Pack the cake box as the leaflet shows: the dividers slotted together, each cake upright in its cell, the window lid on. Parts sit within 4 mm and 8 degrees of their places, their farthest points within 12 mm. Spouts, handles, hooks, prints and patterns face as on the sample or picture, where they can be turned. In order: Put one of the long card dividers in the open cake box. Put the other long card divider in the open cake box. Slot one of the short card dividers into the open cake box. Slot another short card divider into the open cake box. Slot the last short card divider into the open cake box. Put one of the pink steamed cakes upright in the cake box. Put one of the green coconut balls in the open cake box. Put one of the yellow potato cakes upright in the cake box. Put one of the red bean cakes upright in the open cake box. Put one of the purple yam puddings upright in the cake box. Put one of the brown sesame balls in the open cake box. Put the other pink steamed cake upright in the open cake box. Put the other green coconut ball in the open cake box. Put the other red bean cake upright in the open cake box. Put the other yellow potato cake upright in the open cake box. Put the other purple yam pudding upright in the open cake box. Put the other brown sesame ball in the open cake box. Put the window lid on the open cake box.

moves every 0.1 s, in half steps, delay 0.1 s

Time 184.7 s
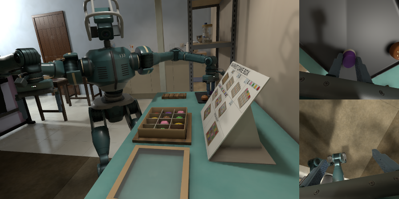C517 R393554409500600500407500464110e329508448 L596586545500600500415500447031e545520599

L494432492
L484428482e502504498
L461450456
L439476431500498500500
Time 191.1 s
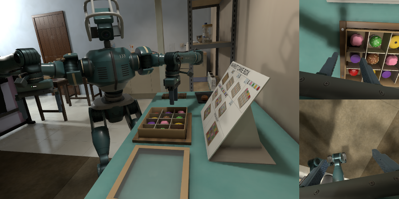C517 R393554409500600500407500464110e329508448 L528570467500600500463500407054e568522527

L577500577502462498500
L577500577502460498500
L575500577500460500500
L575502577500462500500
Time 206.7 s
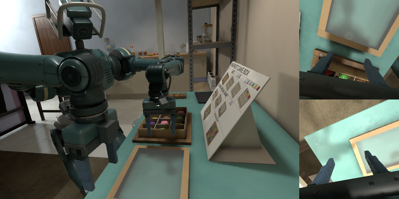C517 R472563329499600500539500592075e400500349 L506576395500600500401500513076e529525466

R526506490500538500500
R528506492500538498500
R526506492500538498500
R526506492500540500500
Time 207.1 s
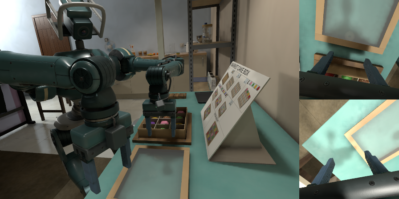C517 R477564327500600500564500577075e406502350 L506577395500600500402500522076e529526466

R526506492500540500500
R524506492500538500500
R522508490500538500500
R522510492500538500500
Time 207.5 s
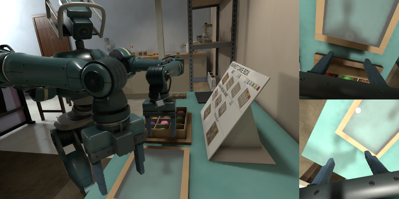C517 R483566325500600500583500555075e413503352 L506577395500600500402500522076e529525466

R520512494500538500500
R516514496500538500500
R514516496500538500500
R512518496500540500500
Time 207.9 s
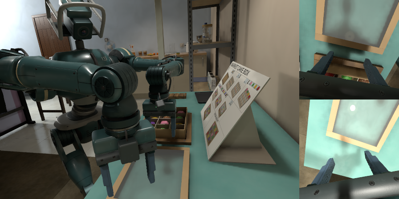C517 R487568324500600501596500530075e419506354 L506577395500600500402500522076e529525466

R510520496500538500500
R508522496500538500500
R506522498500538500500
R504524500498538500500e508506502
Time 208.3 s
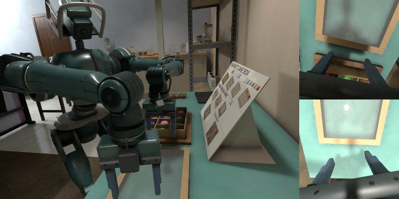C517 R489572323500600501600500501075e422508356 L506577395500600500402500522076e529525466

R500524500500534500500e506502502
R500514500500520500500
R500504498500508500500
R500500500
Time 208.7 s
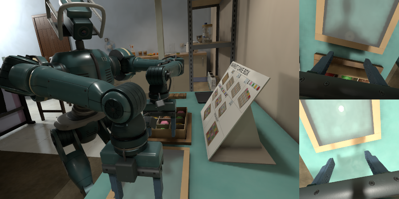C517 R490577323500600500598500478075e423509356 L506577395500600500402500522076e529526466

hold
hold
hold
R500516502 L500512500
R498532502 L502526498
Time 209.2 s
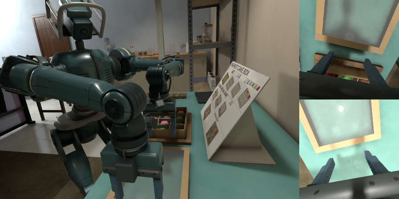C517 R490577323500600500597500478075e423509356 L506577395500600500402500522076e529526466

R498546502 L502540498
R500548500 L500544500
R500546502 L498542500500502500500
R500540502 L500536498
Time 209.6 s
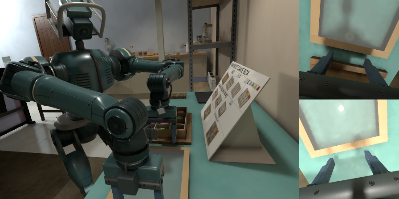C517 R489585323500600500597500478075e424514356 L506584394500600500402500522076e528529466

R502524508 L498522492
R504508512 L496508486
R502500512
hold
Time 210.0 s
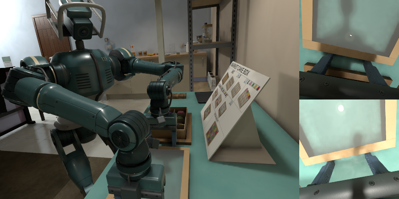C517 R490591325500600500598500478075e424516356 L506589393500600500403500523076e527532465

hold
L500498496
hold
R502498504 L500496496
R502484504 L500484498
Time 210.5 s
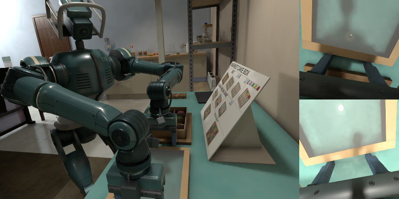C517 R489591325500600500597500478075e424516356 L506589393500600500403500523076e527532465

R502468504 L500466498
R502444504 L500442496e502468496
R502428506 L500424498e504458500
R504420518 L502420510e508458506
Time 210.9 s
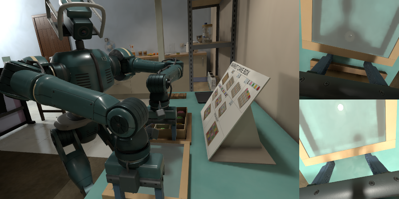C517 R490582325500600499597500478075e423512356 L506581393500600500403500523076e527529465

R506428536502498500500 L506426528e518462526
R511450566 L511448558
R515474590 L515472582
R519492604 L517490596
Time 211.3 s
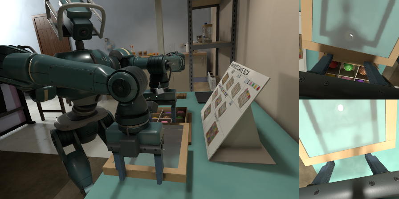C517 R491570334500600499597500478075e421503356 L507568402500600500403500523076e531521470

R519498606 L517496598
R519500608 L517498600
R517502608 L519500600
R517502608 L519502600
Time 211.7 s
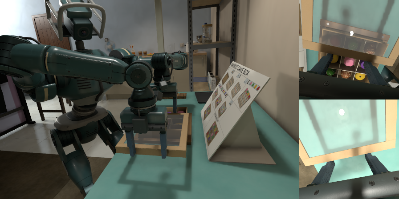C517 R495570355500600499597500478075e421498358 L511568423500600500403500523076e538522490

R519502608e530480526 L519500600
R519502608e534480530 L519500600
R517502608 L517500598
R517502610502500500500 L517502600
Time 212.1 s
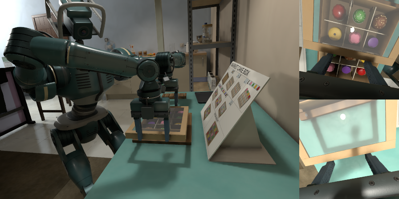C517 R499570376500600499597500477075e427494363 L515568444500600500403500523076e539523512

R517502608 L519500600
R517502602 L519500594
R517502594 L517500586
R513500574 L511500566
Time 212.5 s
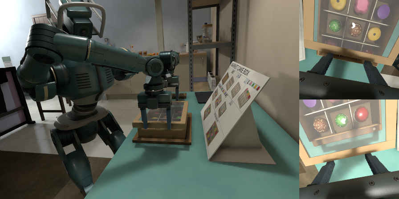C517 R502571397500600499597500477075e435492371 L519569465500600500403500523076e533522536

R507500552 L507500544
R504500530 L504498520
hold
L500498498
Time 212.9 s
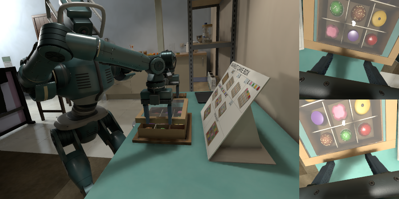C517 R504571405500600499597500477075e439492376 L520569473500600500403500523076e527522548

hold
R500500506 L500500498
R500506506502498500500 L498506498
R500514504 L498514498
R502520504 L498518496
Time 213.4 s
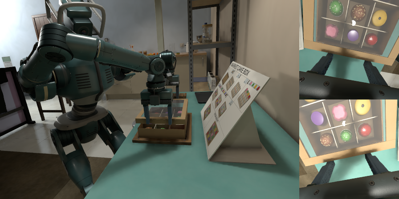C517 R504572405500600499597500477075e439492376 L520570474500600500403500523076e526522548

R502522504502496500500 L498520496500498498500
R502524504 L498522498
R500524504 L498524498498498500500
R500526506 L498526498
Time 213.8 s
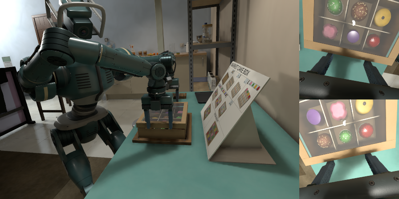C517 R504577405500600500598500478075e440494376 L520575474501600501403500522076e527523548

R500526506 L500524498
R502524504 L500524496
R500522506 L500522496
R500514506 L500512498
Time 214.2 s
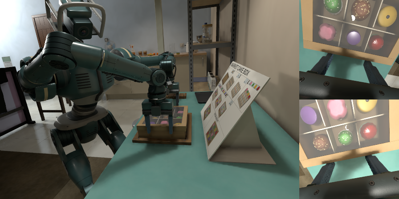C517 R504582405500600500598500478075e441497376 L520580473500600501402500522076e526524548

hold
hold
hold
R500496494 L502500506
R498490486 L504492516
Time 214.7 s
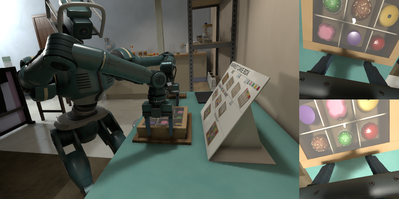C517 R504583405500600500598500478075e442498376 L520581474500600500402500522076e526524548

R496472484 L504472518
R496452490 L502452510
R498436492 L502438506
R498430492 L502430506
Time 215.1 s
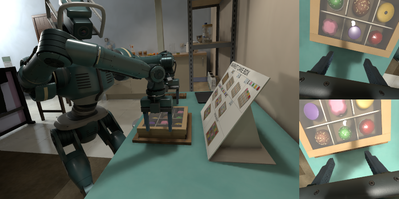C517 R503576403500600500598500479075e439495374 L521574476500600500402500522076e524522551

R498422490 L504422510
R498420488 L504420512
R498436490 L504438510
R498456494 L502456506
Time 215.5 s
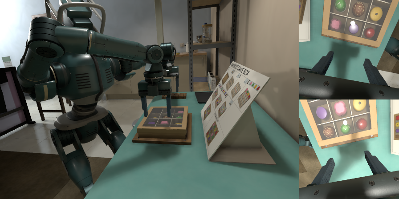C517 R503559400500600500598500479075e435488374 L521557479500600500402500522076e524520552

R498480496 L500480502
R500492498
L500500500
hold
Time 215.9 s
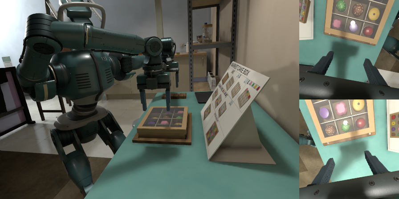C517 R503555400500600500598500479075e433486374 L521553479500600500402500522076e524519551

hold
hold
hold
hold
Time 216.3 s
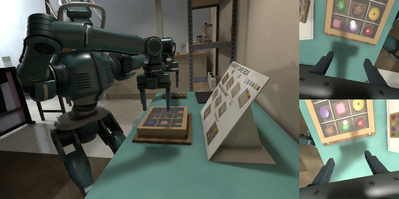C517 R503555400500600500598500479075e433486374 L521553479500600500402500522076e524519551

hold
hold
hold
hold
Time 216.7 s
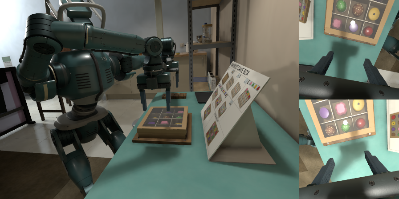C517 R503555400500600500598500479075e433486374 L521553479500600500402500522076e524519551

done
